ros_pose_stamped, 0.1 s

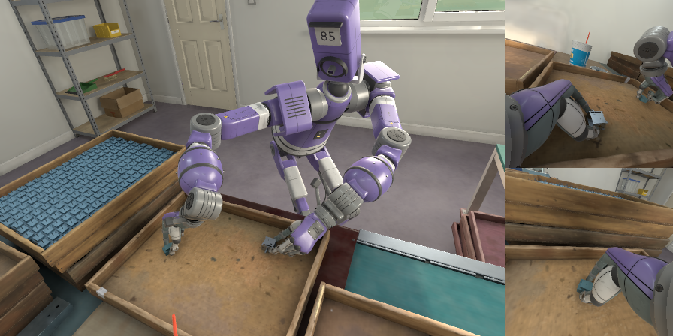R 396 -674 793, 12 -36 -93, -95 -31 0, 11, tips 16 28 125, 15 65 126, 6 43 74, -10 40 66. L 505 -399 794, -43 -65 -62, -78 62 -11, 19, tips 16 -23 124, 15 -69 126, 7 -45 63, -10 -43 56. Camera 996 -581 1407, -80 22 -56, 32 94 -8
right_pose: {position: {x: 0.3958, y: -0.6740, z: 0.7933}, orientation: {x: 0.794, y: -0.578, z: 0.155, w: 0.112}}
right_gripper: {position: 0.0108}
right_thumb: {thumb_x: 0.0158, thumb_y: 0.0285, thumb_z: 0.1248}
right_index: {index_x: 0.0154, index_y: 0.0654, index_z: 0.1260}
right_middle: {middle_x: 0.0064, middle_y: 0.0433, middle_z: 0.0740}
right_ring: {ring_x: -0.0100, ring_y: 0.0405, ring_z: 0.0656}
left_pose: {position: {x: 0.5045, y: -0.3989, z: 0.7944}, orientation: {x: 0.369, y: -0.822, z: 0.233, w: 0.365}}
left_gripper: {position: 0.0193}
left_thumb: {thumb_x: 0.0159, thumb_y: -0.0225, thumb_z: 0.1244}
left_index: {index_x: 0.0152, index_y: -0.0690, index_z: 0.1256}
left_middle: {middle_x: 0.0065, middle_y: -0.0447, middle_z: 0.0632}
left_ring: {ring_x: -0.0100, ring_y: -0.0432, ring_z: 0.0559}

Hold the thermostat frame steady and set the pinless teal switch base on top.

right_pose: {position: {x: 0.3960, y: -0.6743, z: 0.7931}, orientation: {x: 0.793, y: -0.579, z: 0.154, w: 0.112}}
right_gripper: {position: 0.0000}
right_thumb: {thumb_x: 0.0152, thumb_y: 0.0330, thumb_z: 0.1233}
right_index: {index_x: 0.0159, index_y: 0.0593, index_z: 0.1245}
right_middle: {middle_x: 0.0063, middle_y: 0.0437, middle_z: 0.0735}
right_ring: {ring_x: -0.0100, ring_y: 0.0407, ring_z: 0.0657}
left_pose: {position: {x: 0.5045, y: -0.3990, z: 0.7942}, orientation: {x: 0.370, y: -0.821, z: 0.234, w: 0.366}}
left_gripper: {position: 0.0249}
left_thumb: {thumb_x: 0.0159, thumb_y: -0.0189, thumb_z: 0.1244}
left_index: {index_x: 0.0157, index_y: -0.0736, index_z: 0.1256}
left_middle: {middle_x: 0.0065, middle_y: -0.0442, middle_z: 0.0667}
left_ring: {ring_x: -0.0100, ring_y: -0.0422, ring_z: 0.0589}
